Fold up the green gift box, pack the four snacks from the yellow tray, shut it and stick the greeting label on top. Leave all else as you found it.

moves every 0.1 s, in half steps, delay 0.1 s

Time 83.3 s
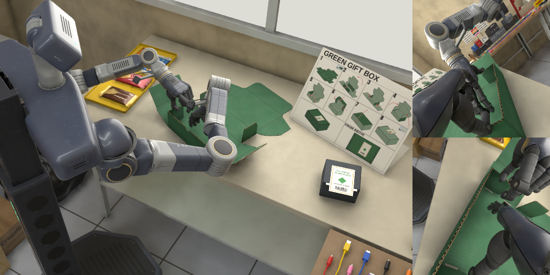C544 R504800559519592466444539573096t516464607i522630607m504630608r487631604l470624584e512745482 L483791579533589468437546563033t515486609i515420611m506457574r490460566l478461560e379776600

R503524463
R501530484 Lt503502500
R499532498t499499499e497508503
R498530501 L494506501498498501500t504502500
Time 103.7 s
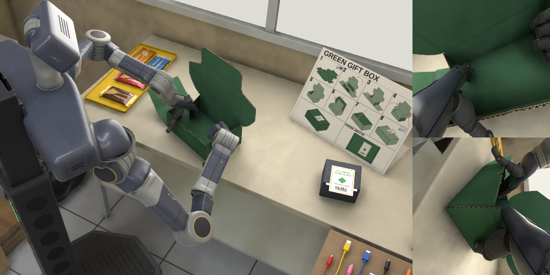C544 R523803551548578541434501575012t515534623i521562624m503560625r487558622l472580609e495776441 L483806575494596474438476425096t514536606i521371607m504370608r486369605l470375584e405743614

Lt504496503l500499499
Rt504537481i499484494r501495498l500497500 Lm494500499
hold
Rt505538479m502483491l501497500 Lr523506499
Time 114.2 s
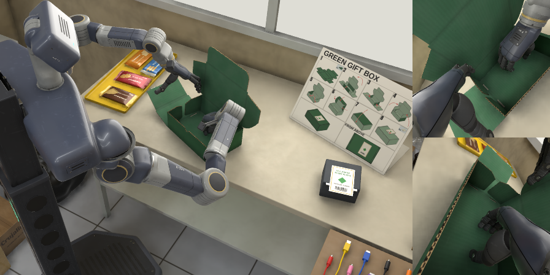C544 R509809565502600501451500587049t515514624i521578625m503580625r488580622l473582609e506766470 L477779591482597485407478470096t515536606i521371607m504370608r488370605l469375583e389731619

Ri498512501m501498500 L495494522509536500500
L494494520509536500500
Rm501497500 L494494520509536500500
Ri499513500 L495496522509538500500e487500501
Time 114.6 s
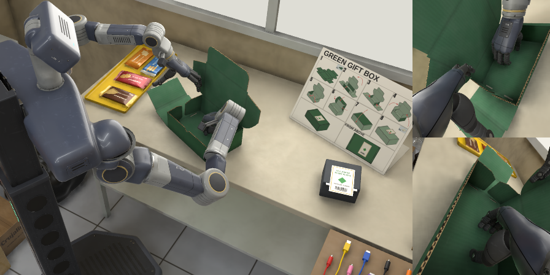C544 R509809565502600501451500587048t515515624i521578625m504579625r488580622l473582609e506766470 L476777596479598498402479495096t515536606i521371607m504370608r488369605l469375583e387731619

L493496523510538498500e489494501
L491496524509536496500
Ri499513501 L487500530509534491500
Rm500500501 L484502536507532486500
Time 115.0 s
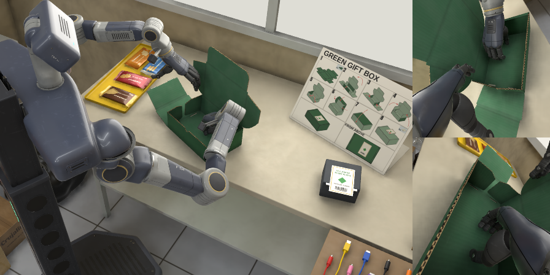C544 R509809565502600501451500587048t515515624i521578625m505578625r488580622l473582609e506765470 L474776602484598510404482520096t515536606i521371607m504370608r488369605l469375583e382732619

Ri498514501 L479506540506530480500
L476508544504528476500
Rm499500501 L475508547504526474500
L475510547503526472500e438550480
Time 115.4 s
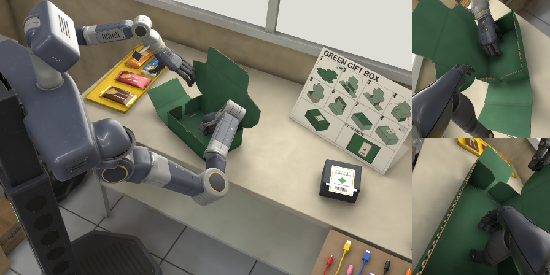C544 R509809565502600501451500587049t515515624i521579625m504579625r488580622l473582609e506765470 L469778611504599515409497540096t515536606i521371607m504370608r488369605l469375583e370742617

L477512546505526472500
L478512548505526473500
Ri499515500 L476512548504526474500
Rm500501500 L476512548504526474500
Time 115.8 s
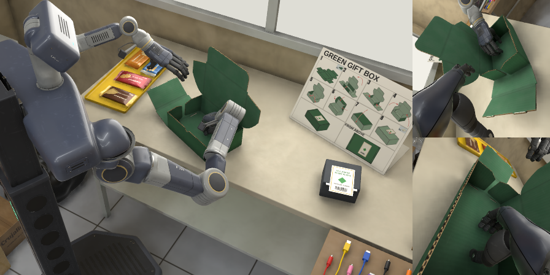C544 R509809565502600501451500587049t515515624i521578625m504579626r488580622l473582609e506765469 L465779621528595515420514558096t515536606i521371607m504370608r488369605l469375583e360753611

L476512548504526474500
L478512548504526474500
L478512548505526473500e501524488
L482512541504522476500e506514495
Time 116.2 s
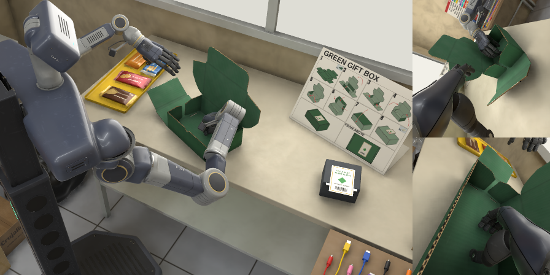C544 R509809565502600501451500587049t515515624i521579625m504579625r488580622l473582609e506765469 L460781631549586510437527573096t515536606i521371607m504370608r488369605l469375583e359761607

L489508525502512486500
hold
Rm499501500 L503500501
hold
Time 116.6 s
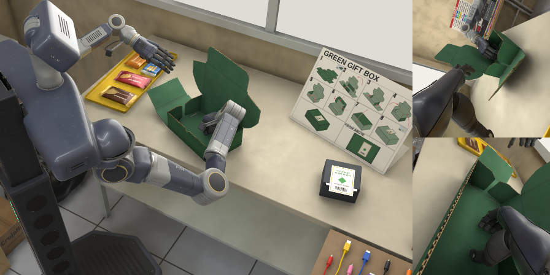C544 R509809565502600501451500587049t515515624i521579625m504579625r488580622l473582609e506765469 L458782634555583509443530576096t515536606i521371607m504370608r488369605l469375583e360762607

Ri500515500
hold
L502504504
Ri499515501
hold
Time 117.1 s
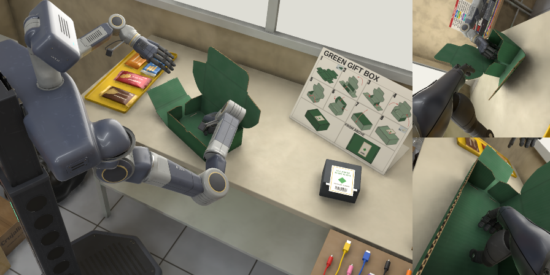C544 R509809565502600501451500587049t515515624i521579625m503580625r488580622l473582609e506765469 L459782634555583509443530576096t515536606i521371607m504370608r488369605l469375583e360762607

Rm500500501
Rm501500500
Rm501499500
Lt500499501i500501502
Lt500494506i500507507m500505504r500502502
Ri498515499 Lt501486512i500516513m500513511r500507507l501504505
Lt499480514i500518513m500515513r500517513l501508510
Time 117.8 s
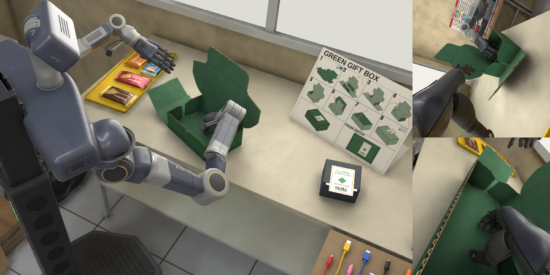C544 R509809565502600501451500587049t515515624i521579626m504579625r488580622l473582609e506765469 L459782634555583509442530576096t515533610i521375612m504372611r488371606l469375584e360762607

Lt502483511i500516510m500517512r500519514l502516516
Ri498515500 Lt502489505i500510505m500513507l501513511
Lt500495502r500509505
Ll501505503
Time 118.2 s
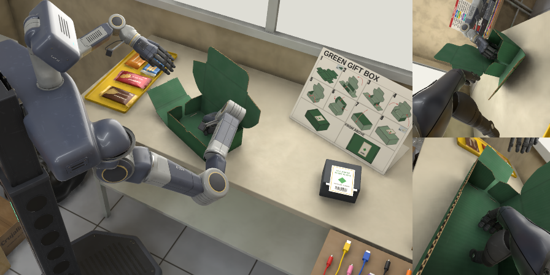C544 R509809565502600501451500587049t515515624i521579625m504579625r488580622l473582609e506765469 L459782634555583509442530576096t517513623i521393624m504392625r488390621l472392600e360762607

Rm500501500 Lt499495502i500502501m500503501r500504501l500503502
L490520507497500499500t500487501i500510501m500511500r500511500l500507504
L475544513494498496500t500489501i500512501m500512500r500512500l500510505
L477558513491496495500t500488500i500513500m500511500r500511500l500510504
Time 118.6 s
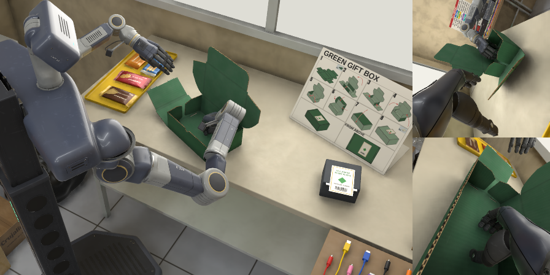C544 R509809565502600501451500587049t515515624i521579625m504579625r488580622l473582609e506765469 L457785635556583508442531576088t515503625i521401625m504400625r488400622l472400605e359765605

L489560505491498495500t500499500i500501500m500501500r500506500l500505502
L499560498493500494500t500484500i500508501m500505500r500506500l500503501e506524484
L503558497493500494500t500497500i500505500m500505500r500503500l500502501e507522486
L509538491494500496500i500504500r500503500e508518488
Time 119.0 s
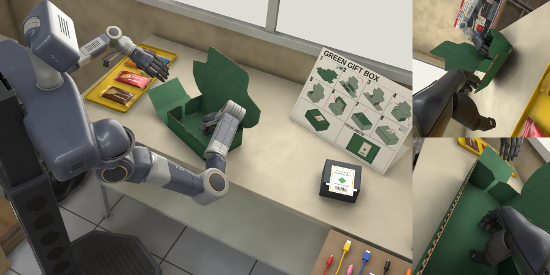C544 R509809565502600501451500587049t515515624i521579625m504579625r488580622l473582609e506765469 L455798635559580504443539573068t515492625i521410626m504408625r488410622l472408608e360771601

Rm499500501 L518508481t500495500i500502500e503510492
L525488473497500497500t500502500i501500500m500501500e500506496
L527482468494500496500
L529480467493500494500i500499500
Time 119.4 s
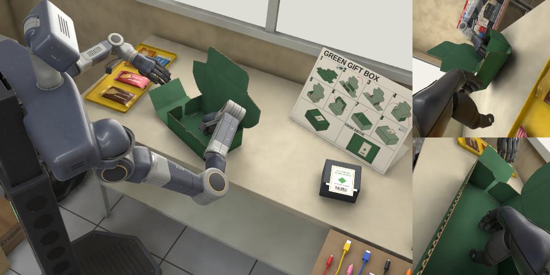C544 R509809565502600501451500587049t515515624i521579625m504579625r488580622l473582609e506765470 L458798631562579501444543571063t515491625i521413626m504412625r488411622l473410609e361773600

Ri499516501 L532482463490500492500
Rm500501501 L534488460487500491500
L536494459486500489500
L536496459485500487500e512520483
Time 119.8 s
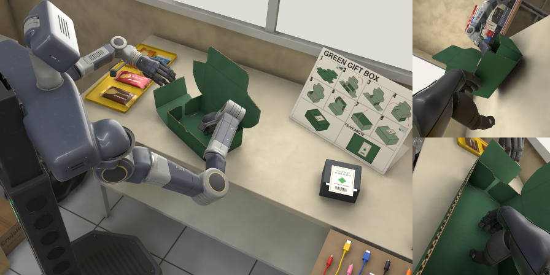C544 R509809565502600501451500587049t515515624i521579626m504579626r488580622l473582609e506765469 L465795622567574494447552567066t515494625i521412626m504412625r488411622l473410609e363777596

L536496459483500488500
Ri499516499m500500499 L534494460484500490500
L533490461486500489500
L533490461490500492500
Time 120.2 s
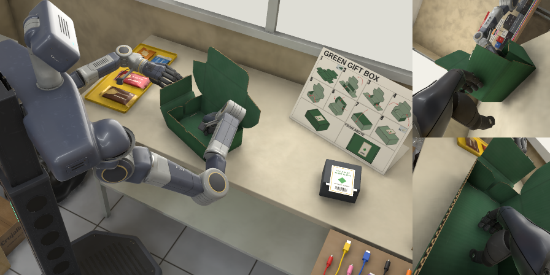C544 R509809565502600501451500587049t515515624i521579626m504580626r488580622l473582609e506765469 L473793613573567486453564560066t515494625i521413626m504412625r488411622l473410609e366782592

L533496463492500493500
L532502463494500496500e511510491
L532506463497500497500i501498499e509508491
Ri499515499 L530506464501500502500e508506494
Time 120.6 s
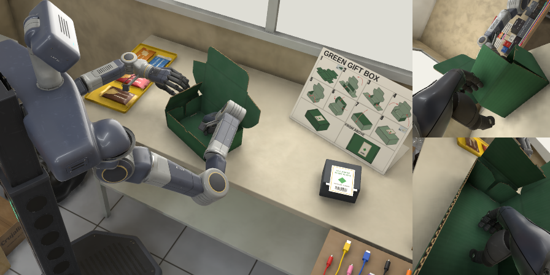C544 R509809565502600501451500587050t515515624i521580626m504580625r488580622l473582609e506765469 L480791605576563483456570557066t515494625i521413626m504412625r488411622l473410609e369785590

L527504468507500506500e507502501
L525502469510500508500e506496508
L527500468513500509500e507490515
L526500470517500512500
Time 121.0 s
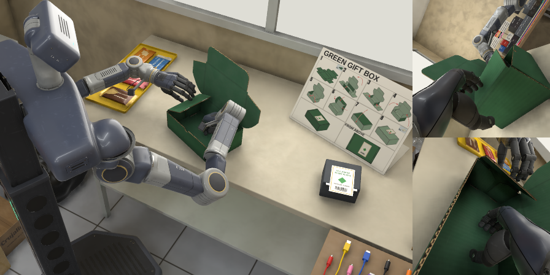C544 R509809565502600501451500587050t515514624i521580625m504580625r488580622l473582609e506765470 L485792597574566486453565560067t515494625i521412625m504412625r488411622l473410609e370784591

Ri499515501 L521500475521500517500
Rt499500501 L515500484517500512500i500500501
Rm501500501 Li500501501
hold
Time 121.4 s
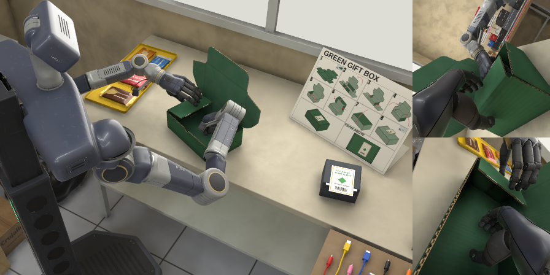C544 R509809565502600501451500587050t515514625i521580625m504580625r488580622l473582609e506765470 L489791593567574494448553567067t515494625i521411625m504412625r488411622l473410609e371780595

Ri498514500m500499500 L501502502
Rt500499499 L501502502501500502500m500502500r500501500l500501500
L504506500508500507500t500496500i500505500m500505500r500504500l500505500
L507510497517500514500r500504500
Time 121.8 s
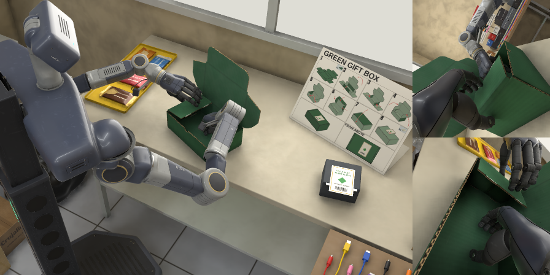C544 R509809565502600501451500587050t515514624i521580625m504579625r488580622l473582609e506765470 L489792593566575496447550568066t515494625i521411625m504414625r488413622l473412609e371779596

L507514497522500519500m500505500r500505500l500505500e509460538
L507516497525500521500t500501500i500505500m500505500r500505500l500505500
Ri499514500 L505518497528500522500i500505500m500505500r500505500l500505500
L505520496528500522500i500499500m500505500r500505500l500505500
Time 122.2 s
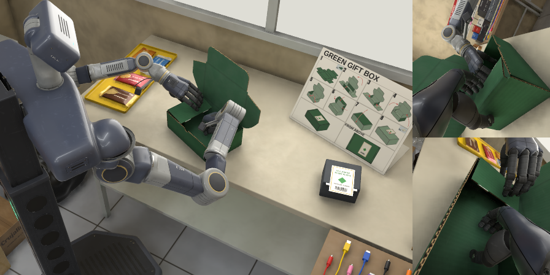C544 R509809565502600501451500587050t515514624i521579625m504579625r488580622l473582609e506765470 L490795592553584511441528576058t515492625i521417625m504421625r488419622l473419609e374770605

L504522498528500522500t500501500m500505500r500505500l500505500
L503526501527500521500m500505500r500505500l500505500
L501528502521500517500t500498500i500502500m500501500l500501500e523468520
Rm500501500 L499526503514500511500t500493500i500505500
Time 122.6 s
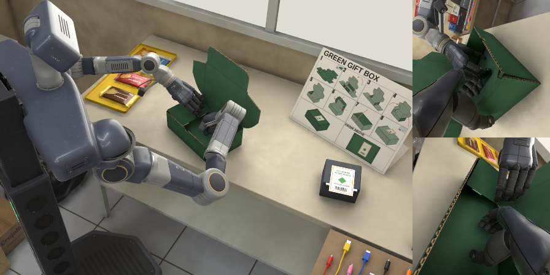C544 R509809565502600501451500587050t515514624i521580625m504579625r488580622l473582609e506765469 L490800592540587527438504579057t515492625i521415625m504425625r488425622l473425609e380762610

L496522506508500507500
L495520509m500501500
L495516509t500494499i500506499m500505499r500504500l500503500
L494512507t500494499m500506499l499504500
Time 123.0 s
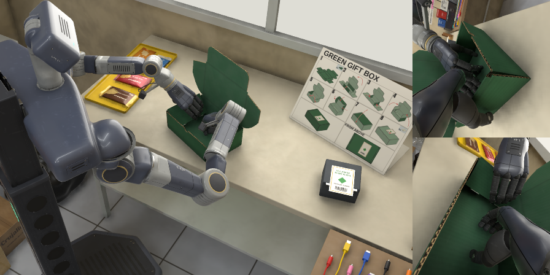C544 R509809565502600501451500587050t515514624i521580625m504580625r488580622l473582609e506766469 L489804593537588530438499579048t515485625i520420625m504425625r488426622l473424609e380762611

L495510504502500499500t500495499i500506500r500505500l499505500
L495506504503500497500t500496500i500505501m500506500r500504500l500504500
Ri499513501 L493504503t500496500i500505500l500504500
L493502503503500497500t500496500i500505500m500505500r500503500l500503500
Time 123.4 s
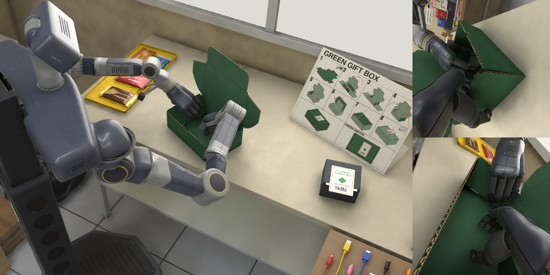C544 R509809565502600501451500587050t515514624i521580625m504580625r488580622l473582609e506765469 L488805594539587531438499579037t515479624i520425626m504429626r488432622l473430609e378763610

L493502503505500496500t500496499i500506499m501506499r500504500l500504500
L494502505504500494500t500497500m501507499
L493500503504500494500
L491500504506500493500t500497500i501505500l500501500
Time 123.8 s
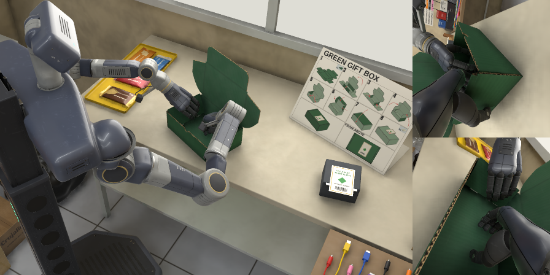C544 R510809565502600501451500587051t515514624i521580626m504580625r488580622l473582609e506765469 L487805594543584534438499579032t515476624i520427625m504431626r488436622l473433609e375764609

Ri498512499 L492500506506500493500t500496499m500506498
Ri498510499 L492500506506500493500t500493499i500508499m500508498r499503500l500503500
L493500503505500496500t500492498i500509498m500508498l500504500
Ri498509500 Lt501492498i500510498m500509498r500503500
